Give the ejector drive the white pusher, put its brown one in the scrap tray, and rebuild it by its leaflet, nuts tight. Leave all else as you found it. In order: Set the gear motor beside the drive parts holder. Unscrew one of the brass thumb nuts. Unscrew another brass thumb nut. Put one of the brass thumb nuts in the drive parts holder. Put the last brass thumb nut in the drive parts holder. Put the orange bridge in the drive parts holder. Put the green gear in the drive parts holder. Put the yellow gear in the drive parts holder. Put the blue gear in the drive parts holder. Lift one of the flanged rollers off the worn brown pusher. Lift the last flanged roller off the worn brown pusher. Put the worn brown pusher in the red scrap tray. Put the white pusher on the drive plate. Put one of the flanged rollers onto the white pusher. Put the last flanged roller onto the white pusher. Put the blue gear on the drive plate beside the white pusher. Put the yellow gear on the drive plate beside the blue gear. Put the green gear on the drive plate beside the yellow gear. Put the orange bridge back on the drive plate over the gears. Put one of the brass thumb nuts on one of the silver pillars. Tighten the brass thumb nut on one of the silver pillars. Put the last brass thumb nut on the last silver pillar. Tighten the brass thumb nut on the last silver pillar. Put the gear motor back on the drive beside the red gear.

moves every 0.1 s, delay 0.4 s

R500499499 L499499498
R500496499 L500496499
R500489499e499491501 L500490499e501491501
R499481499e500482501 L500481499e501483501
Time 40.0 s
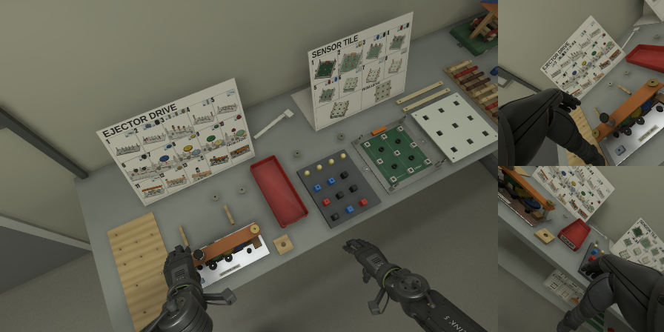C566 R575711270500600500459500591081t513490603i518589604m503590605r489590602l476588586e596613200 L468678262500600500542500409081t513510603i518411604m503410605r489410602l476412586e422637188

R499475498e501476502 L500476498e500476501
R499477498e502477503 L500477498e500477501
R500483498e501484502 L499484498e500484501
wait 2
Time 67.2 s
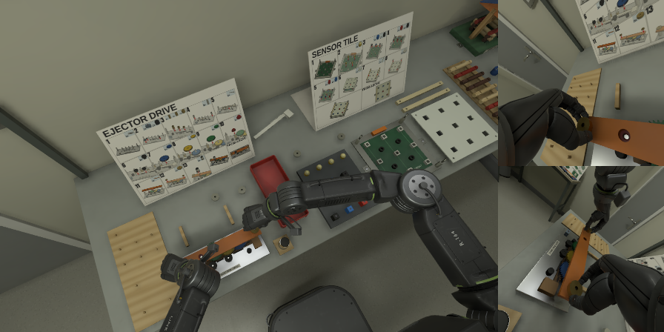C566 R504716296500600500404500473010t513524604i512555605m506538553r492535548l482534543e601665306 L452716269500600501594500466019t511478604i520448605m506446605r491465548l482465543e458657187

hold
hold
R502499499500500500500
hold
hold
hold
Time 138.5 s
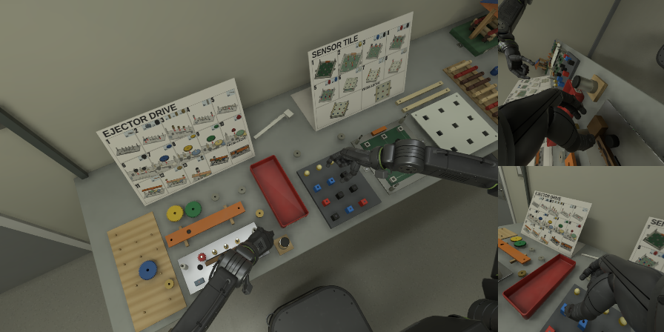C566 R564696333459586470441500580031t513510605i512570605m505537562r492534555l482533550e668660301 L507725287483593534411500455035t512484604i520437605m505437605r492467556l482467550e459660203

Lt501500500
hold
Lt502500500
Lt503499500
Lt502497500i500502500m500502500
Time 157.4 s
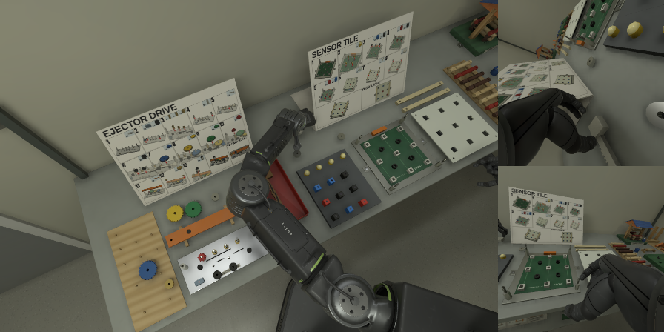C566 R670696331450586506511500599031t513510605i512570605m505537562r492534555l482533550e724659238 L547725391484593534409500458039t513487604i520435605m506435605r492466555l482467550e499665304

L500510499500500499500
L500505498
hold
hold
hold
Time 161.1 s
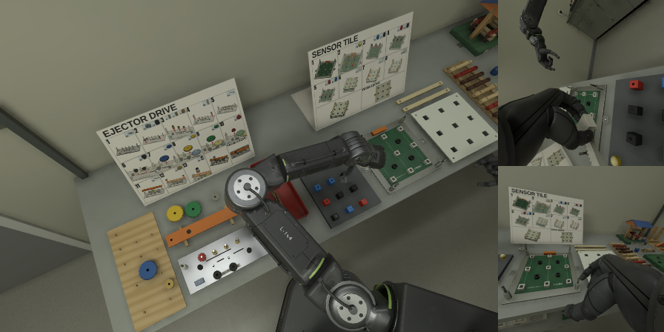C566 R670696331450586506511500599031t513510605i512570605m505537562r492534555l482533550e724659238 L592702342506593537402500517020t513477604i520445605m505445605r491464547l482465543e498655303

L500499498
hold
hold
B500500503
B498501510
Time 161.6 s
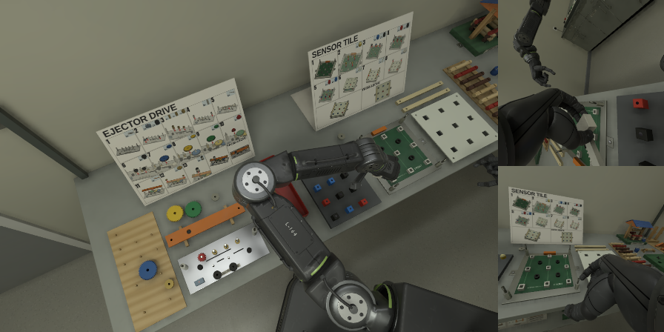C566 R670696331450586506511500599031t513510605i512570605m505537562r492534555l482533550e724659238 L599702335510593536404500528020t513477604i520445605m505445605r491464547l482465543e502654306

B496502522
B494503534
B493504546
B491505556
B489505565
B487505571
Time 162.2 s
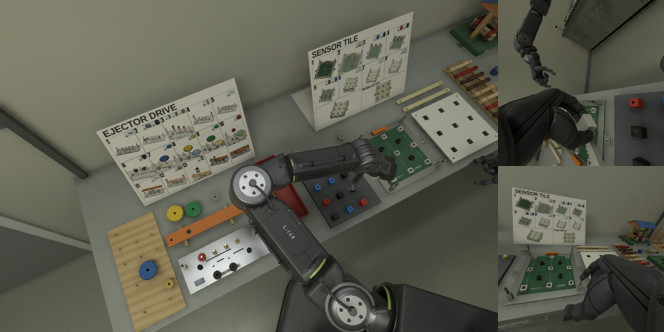C566 R665696334450586504507500600031t513510605i512570605m505537562r492534555l482533550e722659244 L593702334509593536403500524020t513477604i520445605m505445605r491464547l482465543e496654299

B487506576
B487506580
B486506582
B486506582
B487507579
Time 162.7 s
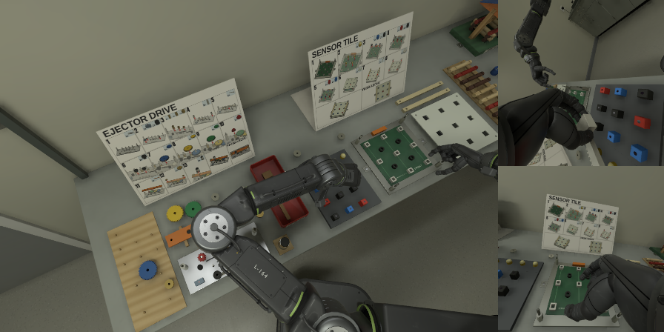C566 R632696341450586492485500599031t513510605i512570605m505537562r492534555l482533550e707659268 L563702326501593537400500502020t513477604i520445605m505445605r491464547l482465543e475654268

B487506575
B488506569
B490505561
B492504552
B493503542
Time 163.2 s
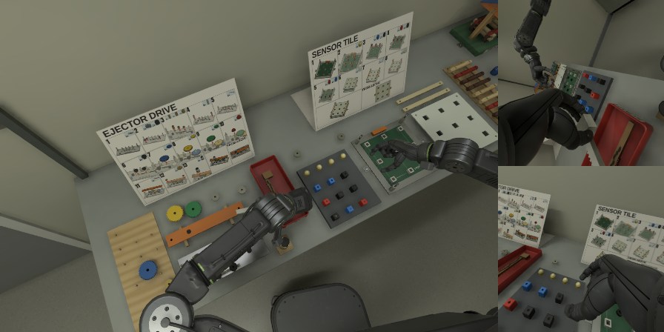C566 R593696341454586480459500591031t513510605i512570605m505537562r492534555l482533550e687659288 L530702308491593536403500476020t513477604i520445605m505445605r491464547l482465543e462654234

B495503531
B497502518
hold
hold
hold
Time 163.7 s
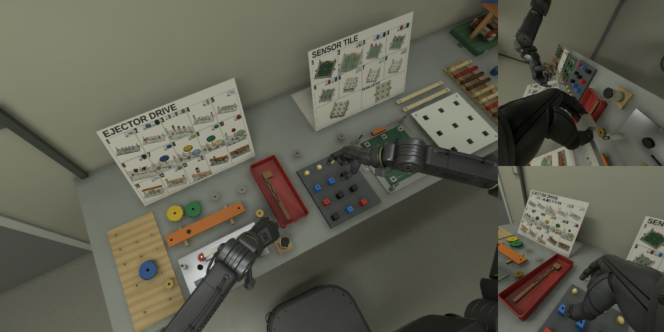C566 R563696333459587471441500581031t513510605i512570605m505537562r492534555l482533550e666659301 L508702288484593533410500456020t513477604i520445605m505445605r491464547l482465543e457654201

hold
hold
L504510502500501500500
L508521506501502499500
L512535509501503499500
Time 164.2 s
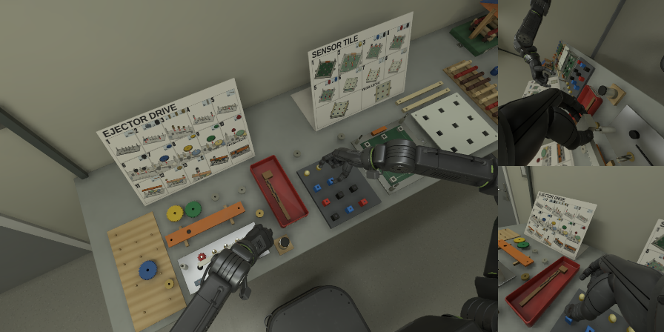C566 R559696332460586469439500579031t513510605i512570605m505537562r492534555l482533550e663659303 L506702285483593533412500453020t513477604i520445605m505445605r491464547l482465543e457654196

L513543510501503498500
L510546506501503499500
L506542503e501514514
L502530500
L501518499
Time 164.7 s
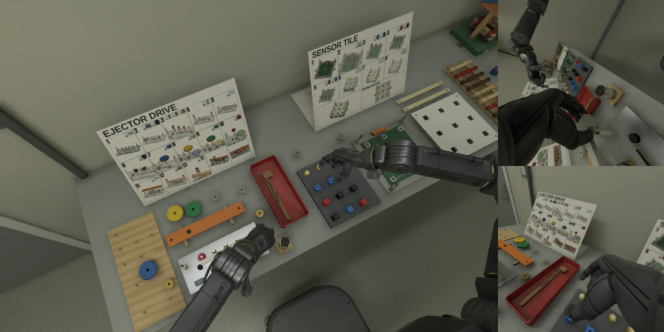C566 R559696332460586469439500579031t513510605i512570605m505537562r492534555l482533550e663659303 L508707286484593533411501455020t513477604i520445605m505445605r491464547l482465543e457656199

L500510499
L500507499
L500505499
L501504499t500483495m500507498r500499500
hold
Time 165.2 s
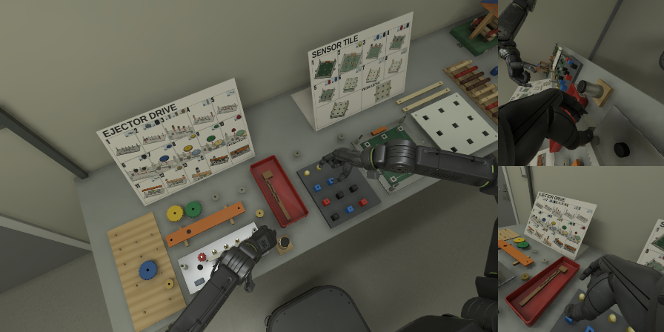C566 R559696332460586469439500579031t513510605i512570605m505537562r492534555l482533550e663659303 L510723288486593535410502457020t513477604i520445605m505445605r491464547l482465543e457661204

L501501499
hold
hold
hold
L497500497500494499500
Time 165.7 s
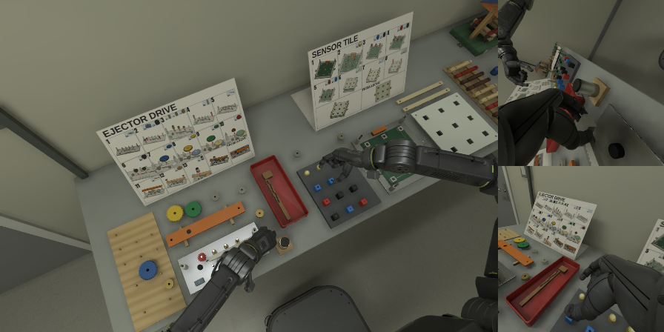C566 R559696332460586469439500579031t513510605i512570605m505537562r492534555l482533550e663659303 L510725288486593534410502457020t512477604i520445605m506444605r491464547l482465543e457662205

L494501496501490498500
L492503494502490496500
L492505494503494495500
L494506495
L497507497502500498500
L499505499501504499500
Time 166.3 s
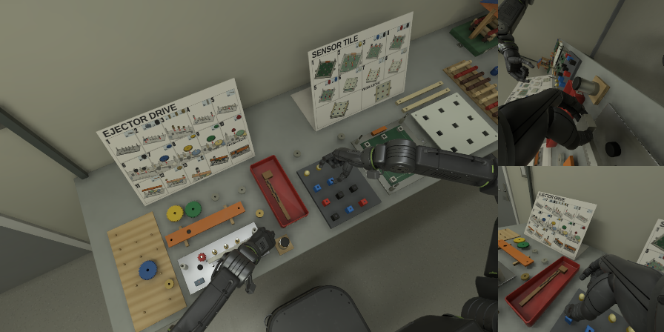C566 R559696332460586469439500579031t513510605i512570605m505537562r492534555l482533550e663659303 L509725287485593534413504450020t512477604i520445605m506444605r491464547l482465543e457663202

L500503499501508500500t503484495m499508497
L500501499500511500500
L500501499500511500500
L500502499499506502500e502497507
L501503499498500503500
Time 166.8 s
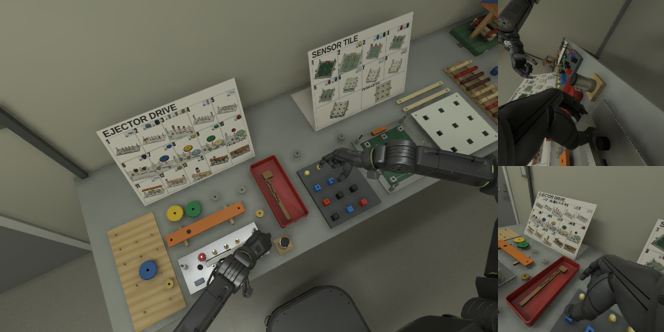C566 R559696332460586469439500579031t513510605i512570605m505537562r492534555l482533550e663659303 L507728287488592536414508450020t511477604i520445605m506444605r491464547l482465543e456665200

L501504500498496504500
L502504500498495504500
L501504499
hold
L501501499
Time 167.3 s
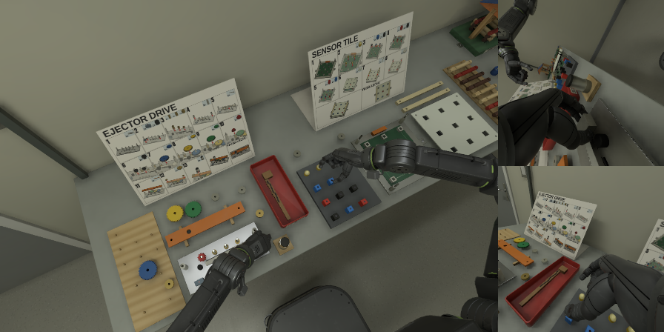C566 R559696332460586469439500579031t513510605i512570605m505537562r492534555l482533550e663659303 L507729287489593536409506458020t513477604i520444605m505444605r491464547l482465543e456664201

L501501499
hold
hold
Lt501488497i499507498m500506498
Lt500496499i500502499m500502499
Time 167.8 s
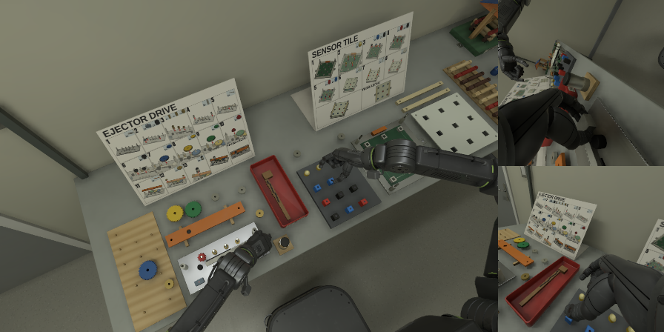C566 R559696332460586469439500579031t513510605i512570605m505537562r492534555l482533550e663659303 L507730287485593534411503454021t512477604i520444605m505444605r491464547l482465543e457663203

Lt500501500i500499500m500499500
Lt500501500i500498500
Lt500501500i500498500m500498500
Lt500502500i500497500m500497500
Lt500506500i500494500m500494500r500501501l500500501
Lt501509500i500491500m500494500r500500503l500501503
Lt501510500i500492500r500501504
Lt501511501l501502503
L499498498t501511501i500500501m500499500r500502504l501501503
L499489498t501512501i500502500r500501504
L498478497t502512501r500501503
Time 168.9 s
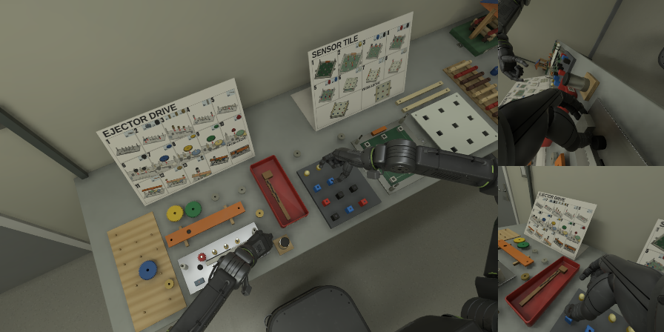C566 R559696332460586469439500579031t513510605i512570605m505537562r492534555l482533550e663660303 L507730287485593534411503455031t512480603i520436605m505437605r491464549l482466545e457663203

L496463495t502511501l500500502e499485488
L492455491499499500500t502504500r500500501e499484483
L482461480496495499500t500495500r500500501e498487470
L471473470493491498500t499493500
L462486461491488496500t499494500
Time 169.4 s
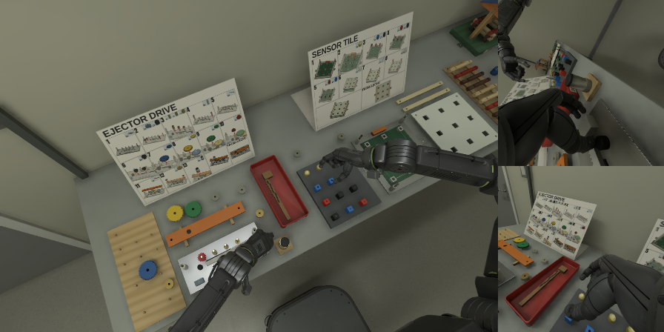C566 R559696332460586469439500579031t513510605i512570605m505537562r492534555l482533550e663660303 L507728287485593534411502455041t512489604i520435605m505435605r492466554l482467548e457662202

L460496459490488496500
L466511465492490497500t500498500
L476524474
L486529485497497499500
L494525493
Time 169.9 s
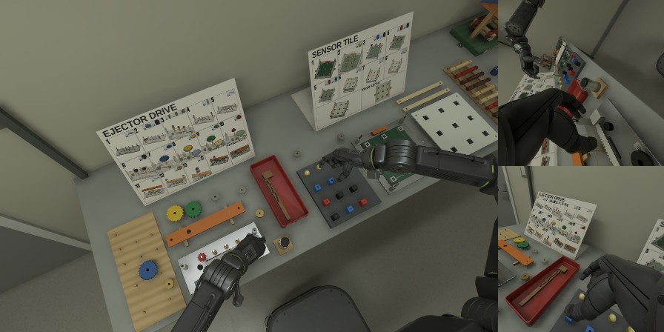C566 R559696332460586469439500579031t513510605i512570605m505537562r492534555l482533550e663659303 L499715279484595528415501448040t513488605i520435605m505435605r492466555l482467550e456659189

L498515497
hold
hold
L501500499
hold
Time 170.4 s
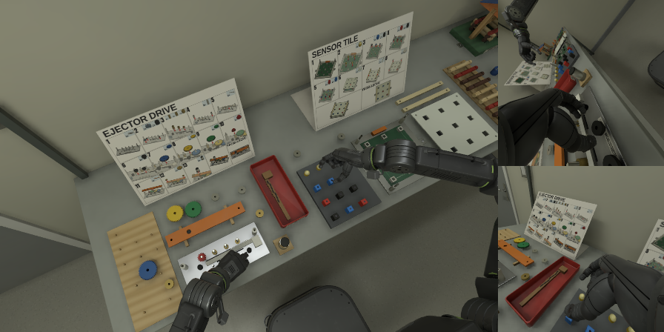C566 R559696332460586469439500579031t513510605i512570605m505537562r492534555l482533550e663659303 L489722269486597520420500440038t513486605i520435605m505435605r492466555l482467550e456663178

hold
L500506500t500498500m500501500
L500512500t500492499i499503500m500504499r500500499l500500499
L501514500t500498500i500501500m500501500r500500501l501500500
L501512500t500492499i500504500m500504500r500500499l500500499
L501507500t500503500i500500501m500500501r500500501l500500501
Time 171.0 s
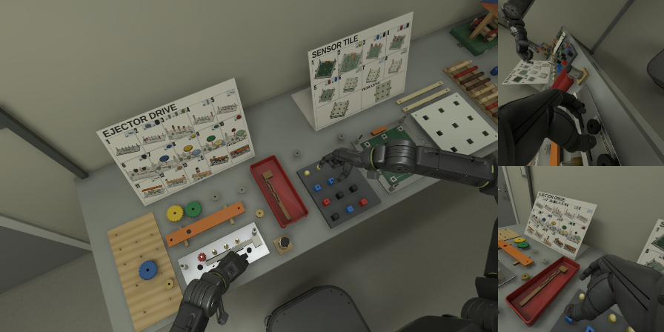C566 R559696332460586469439500579031t513510605i512570605m505537562r492534555l482533550e663659303 L489724268485597519420500440038t513486605i520435605m505435605r492466555l482467550e456664179

hold
Li500499500
Lm500499500
hold
hold
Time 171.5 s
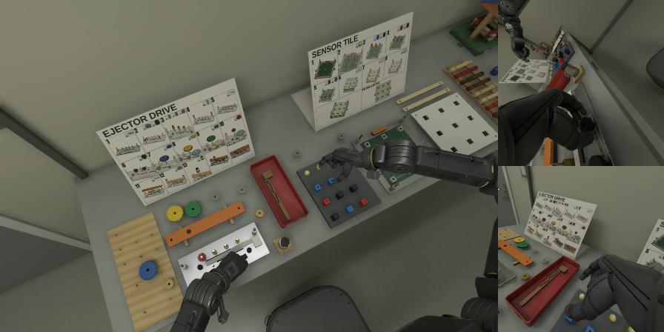C566 R559696332460586469439500579031t513510605i512570605m505537562r492534555l482533550e663659303 L489729269486597519420500440030t513481604i520438606m505439605r492466555l482467550e456665180

Lt500495500i500506500m500507500
Lt500489500i500511500m500512500
Lt500488500i500512500m500513500
Lt500490500i500506500m500506499
Lt500499499i500501499m500502498
Lt501493498i499502499m500503498r500500498l501500499
Lt501489496i499505498m500506497l501500498
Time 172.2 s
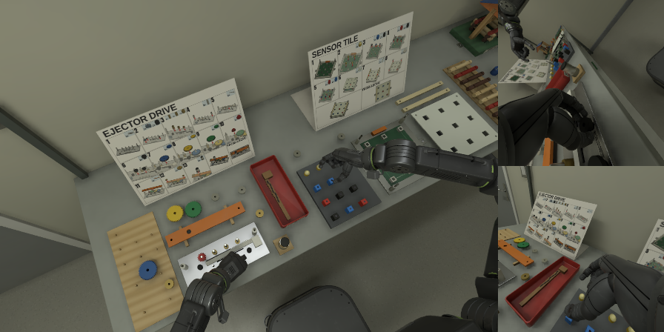C566 R559696332460586469439500579031t513510605i512570605m505537562r492534555l482533550e663659303 L489729269485597519420500440020t513478605i520446606m505446606r492466556l482467550e456665180

Lt501487497r500500497
L501495499i499507498m500507497l501500498
L501486499t501488497r500500498l501500498
L498479504r500500498e500493500
L493476512m499507498r500500498l500500498e499491508
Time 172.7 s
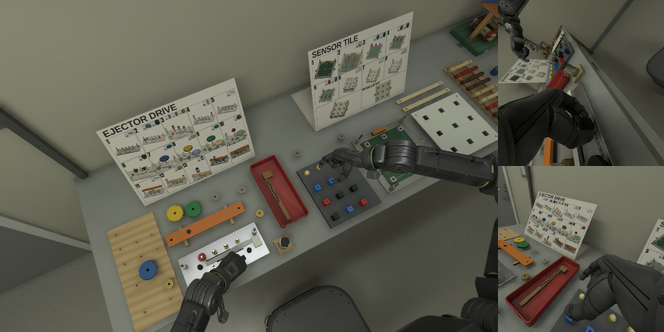C566 R559696332460586469439500579031t513510605i512570605m505537562r492534555l482533550e663659303 L489729269485597519420500440018t513477604i520446605m506447605r492466554l482467549e456665180

L490481518e499491517
L490488519r500500498l500500498e499491518
L493496514e499496514
L496501507
L498503502r500499498l500499498
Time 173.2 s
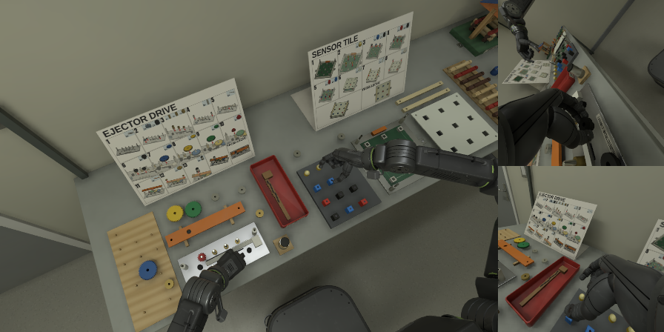C566 R559696332460586469439500579031t513510605i512570605m505537562r492534555l482533550e663659303 L488723271485597519420500440018t513477605i520447605m505447605r492466551l483467546e456663180

L499504500
L500503499
hold
Lr500499499l500499499
hold
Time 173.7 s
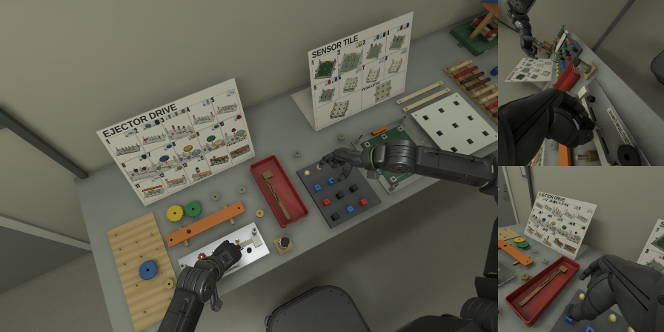C566 R559696332460586469439500579031t513510605i512570605m505537562r492534555l482533550e663660303 L485722275486597519420500440018t513477605i520447605m505447606r492466549l482467544e456661185

hold
L500500499
L500502499
L500504499
L500505499
L501506499
L501507499
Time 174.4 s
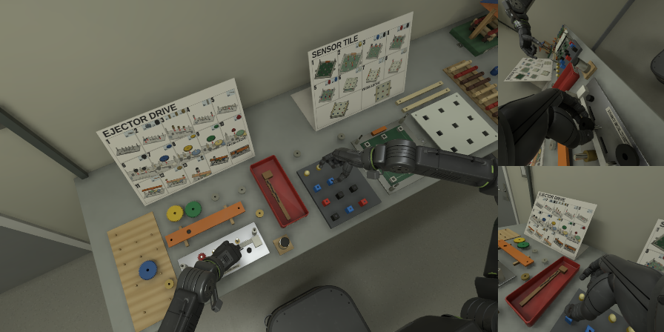C566 R559696332460586469439500579031t513510605i512570605m505537562r492534555l482533550e663660303 L485723275485597519420500440018t513477605i520447605m505447606r492465547l482465543e456662185

L501507499
L501507499
L501507499
L501507499
L501507499
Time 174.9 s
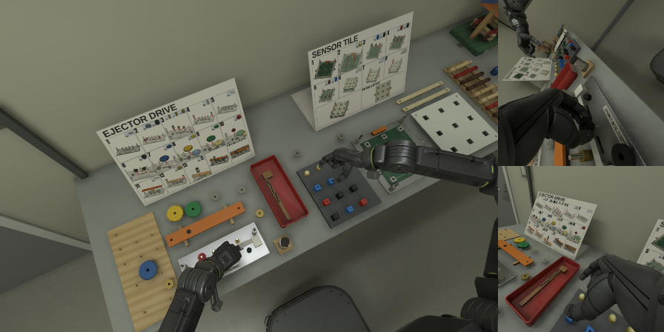C566 R559696332460586469439500579031t513510605i512570605m505537562r492534555l482533550e663660303 L485725275485597519420500440018t513477605i520447605m505447606r492465547l482465543e456662185

L500506499
hold
hold
L501500499
hold
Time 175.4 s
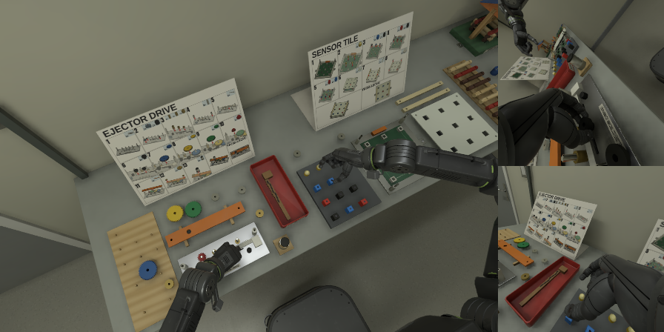C566 R559696332460586469439500579031t513510605i512570605m505537562r492534555l482533550e663660303 L485728275485597519420500440018t513477605i520447605m505447606r492465547l482465543e455663186

hold
Lt501490498i499504499m500504499r499499500
Lt500497500i500501500m500501500r500499500
Lt500501500i500499500m500499500r500501500
Lt500501500i500499500r500501500
Lt500502500i500498500m500498500
Lt500502500i500497500m500497500
Lt501505500i500494500m500492500r500500501l500500501
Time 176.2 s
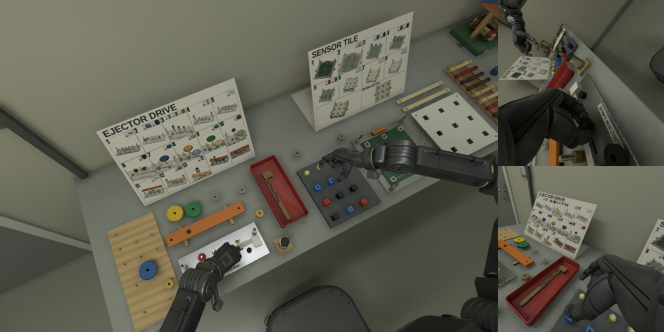C566 R559696332460586469439500579031t513510605i512570605m505537562r492534555l482533550e663660303 L485729275485597519420500440019t513478605i520446605m505447606r492464547l482465542e455664186

Li500493500m500489500r500502502l500501503
Lt500503500m501489500r500501505l500502505
Lm501492500l500501503
Lr500500503
Lr500500502l501500501
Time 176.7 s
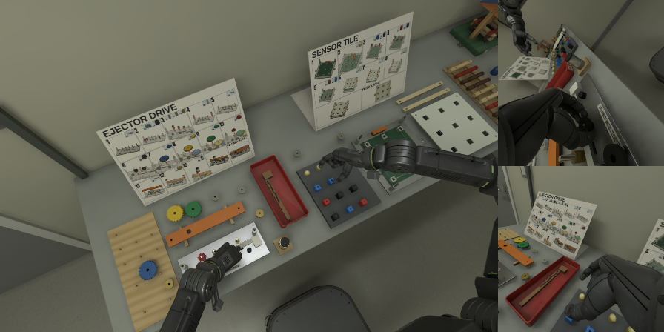C566 R559696332460586469439500579031t513510605i512570605m505537562r492534555l482533550e663660303 L485729275485597519420500440025t512481605i520443605m505444605r492465547l482465543e455664186

L500498499r500500502
L498490495m500500501
L494481489m500501501r500500502l500500501
L487480477500499500500m500504501l500500501
L481485467m500504500l500500501
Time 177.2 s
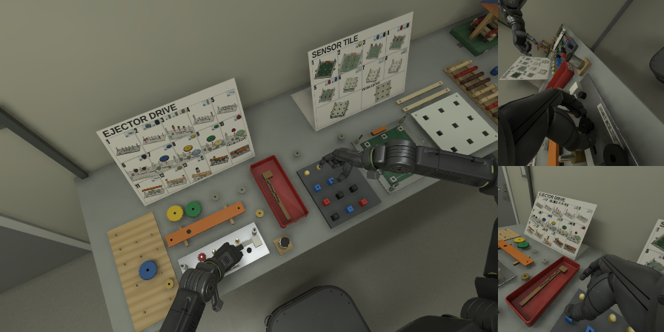C566 R559696332460586469439500579031t513510605i512570605m505537562r492534555l482533550e663660303 L485729275485597519420500440036t513484605i520437605m506434605r492467553l482467547e455664186

L480494466l500500501
L484500472l500500501
L490503483l500500501
hold
hold
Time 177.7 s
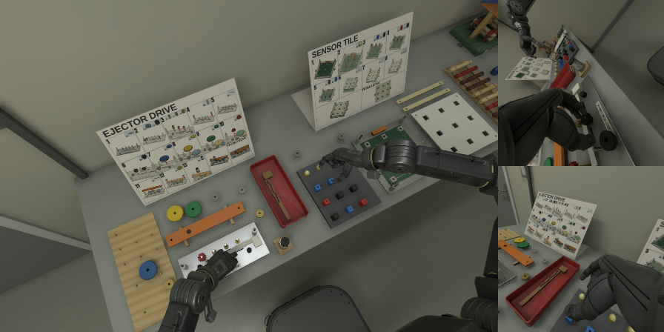C566 R559696332460586469439500579031t513510605i512570605m505537562r492534555l482533550e663660303 L481723268485597519420500440035t512484605i520437605m506437606r492467555l482467549e456664178

hold
L501499499
hold
L501502499
L501508499
L501512499
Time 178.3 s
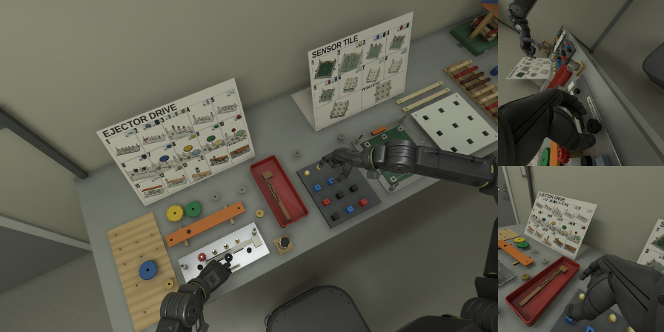C566 R559696332460586469439500579031t513510605i512570605m505537562r492534555l482533550e663660303 L477724263485597519420500440035t512484605i520437605m506437605r492467555l482467550e458666170

L501513499
L501510500501501500500
hold
hold
L500500499500500500500
hold
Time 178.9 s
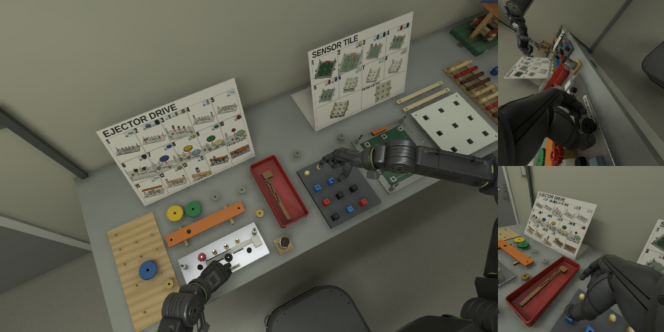C566 R559696332460586469439500579031t513510605i512570605m505537562r492534555l482533550e663660303 L477728263485597519420500440035t512484605i520437605m506437605r492467555l482467550e458666171

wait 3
Lt500493500i500506500m500506500
Lt500488500i500512500m500512500
Lt500487500i500513500m500513500
Lt500495499i499502499m500502499
Lt501491497i499501499m499502498r500499498l500500499
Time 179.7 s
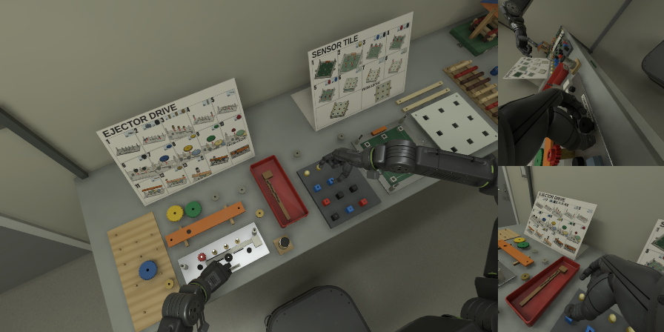C566 R559696332460586469439500579031t513510605i512570605m505537562r492534555l482533550e663660303 L477729263486597520420500440032t512483605i520438605m506439605r492467555l482467550e457666171

Lt502486495i499502498m499504497r500500497l500500498
L501494499t501488496i499505498l501500498
L501485499t501488497i499507498m500508497r500500498l501499498
L499478504t500489497r500500498l501499498
L494476513r500500498
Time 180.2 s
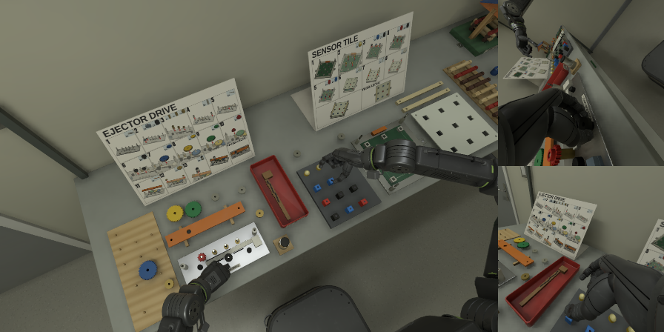C566 R559696332460586469439500579031t513510605i512570605m505537562r492534555l482533550e663660303 L477729263486597520420500440019t513476605i520445605m505444606r492466554l482467549e457666171

L491481519e496491518
L490488519r500500498l500500498e497490520
L493496514
L496501507
L498503502r500499498l500500498
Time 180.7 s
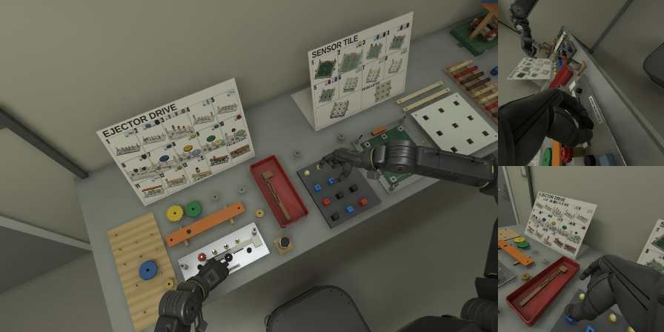C566 R559696332460586469439500579031t513510605i512570605m505537562r492534555l482533550e663660303 L476722266486597520420500440018t512476604i520446605m505445605r492466551l483466546e457665173

L500504500
hold
hold
Lr499499499l500499500
L501500499
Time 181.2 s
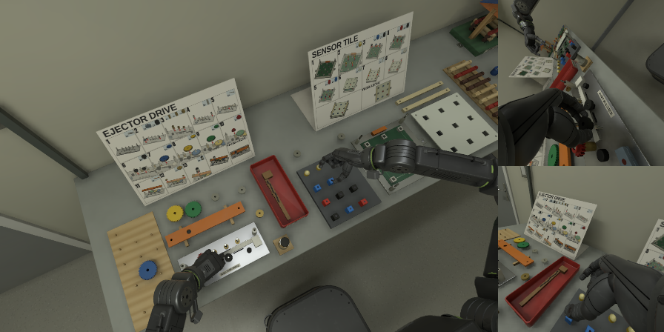C566 R559696332460586469439500579031t513510605i512570605m505537562r492534555l482533550e663660303 L473722269486597519420500440018t512476604i520446605m505445605r492466548l482466544e456663177

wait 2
L500500499
L500502499
L500504499
L500506499
L500507499
L501507499
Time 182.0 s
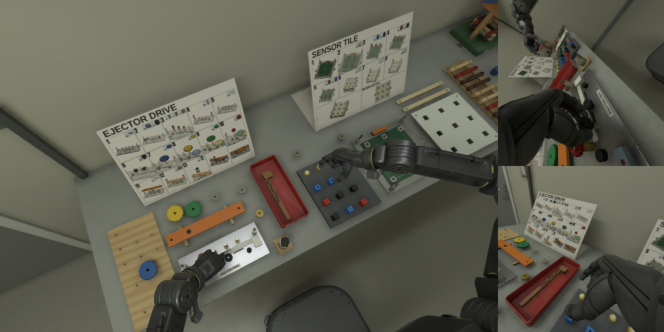C566 R559696332460586469439500579031t513510605i512570605m505537562r492534555l482533550e663660303 L474722269486597520420500440018t512476604i520446605m505445605r491465547l482465543e456663177

L501507499
L501507499
L501507499
L501507499
L500507499
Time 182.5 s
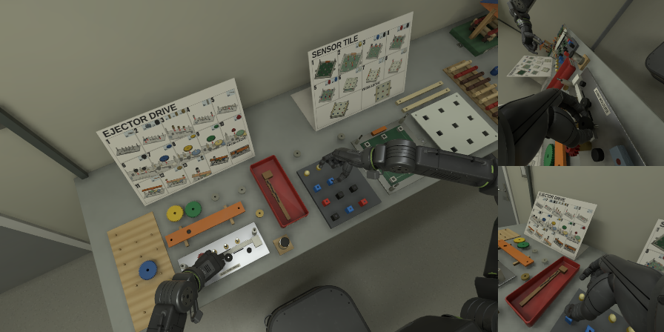C566 R559696332460586469439500579031t513510605i512570605m505537562r492534555l482533550e663660303 L473725269486597520420500440018t512476604i520446605m505445605r491465547l482465543e456664177

L500506499
L500504499
L501502499
hold
hold
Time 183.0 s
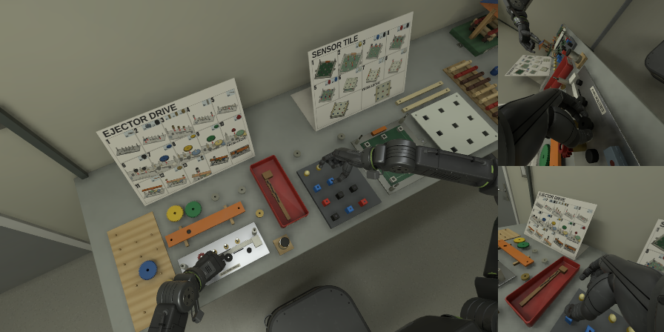C566 R559696332460586469439500579031t513510605i512570605m505537562r492534555l482533550e663660303 L473728269486597520420500440018t512476604i520446605m505445605r491465547l482465543e456664178

Lt501491498i499504499m500505499
Lt500497500i500501500m500501500
Lt500501500i500499500m500499500
Lt500501500i500498500m500498500
Lt500501500i500497500m500498500
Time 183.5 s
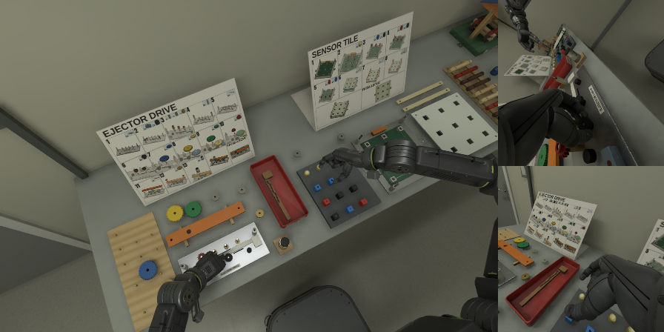C566 R559696332460586469439500579031t513510605i512570605m505537562r492534555l482533550e663660303 L473729269486597520420500440018t512476604i520446605m505445605r491465547l482465543e456665178

Lt500502500i500497500m500497500
Lt501507499i500494500m500492500r500500501l500500501
Lt501511499i500489500m500485500r500500503
Lt501515500i500484500m500478500r500501503l500502504
Lt500515500i500485500m500475499r500501505l500501503
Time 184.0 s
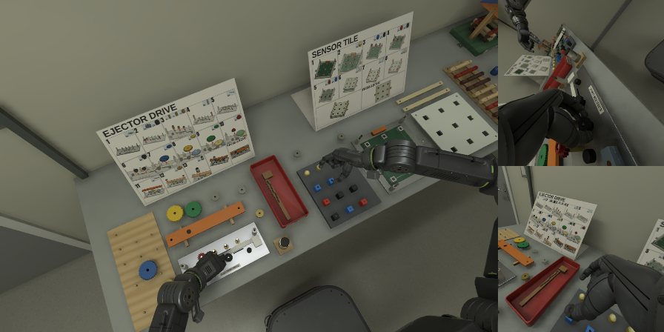C566 R559696332460586469439500579031t513510605i512570605m505537562r492534555l482533550e663660303 L473729269486597520420500440022t511478605i520444605m505444605r491465547l482465543e456665178

Lm500479499l501501505
Li500494500m500486499r500500503
Ll501501502
Li500494500m501497500r500500502l500500501
Lm502500500
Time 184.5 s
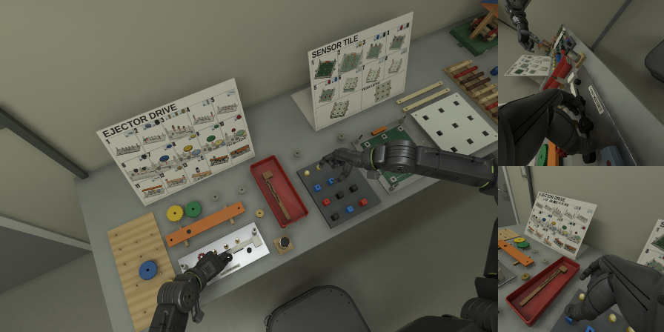C566 R559696332460586469439500579031t513510605i512570605m505537562r492534555l482533550e663660303 L473729269486597520420500440055t512493605i520428605m505424604r491466551l482466546e456665178

Li500494499m502502501l500500501
Lm502504501
Li499493498m502505501
Lm502507501
Li500491499m502507501
